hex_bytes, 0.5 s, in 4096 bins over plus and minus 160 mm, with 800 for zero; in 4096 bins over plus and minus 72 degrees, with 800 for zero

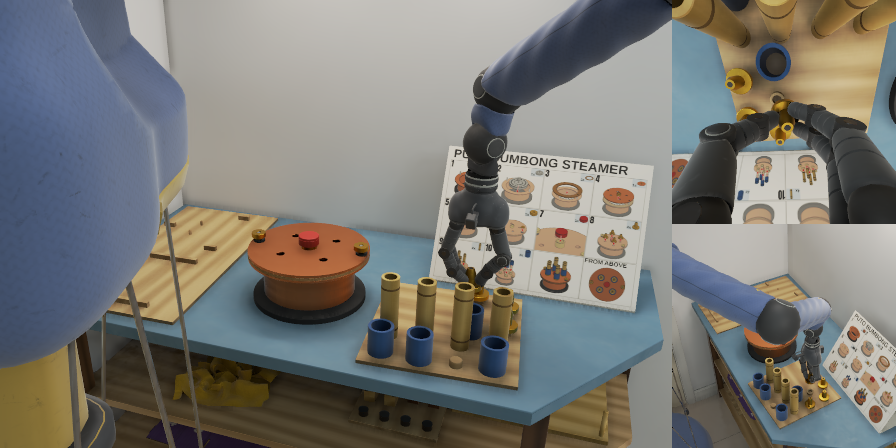R 265 599 1123, 0 100 -1, -91 0 42, 13, tips 0 -17 175, 15 14 176, -15 23 179. Base. Camera 696, 0 40 92, 100 0 0

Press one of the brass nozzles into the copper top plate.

657DE156F800800800FFF8008657C18007A97DD8007B07DD800800800
